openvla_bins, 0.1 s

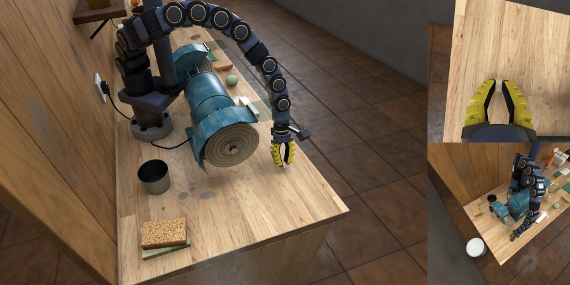R 211 52 761, 14 94 32, -95 22 -23, 11. Camera 630, -7 -71 -70

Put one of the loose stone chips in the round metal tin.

129 125 125 129 129 130 29
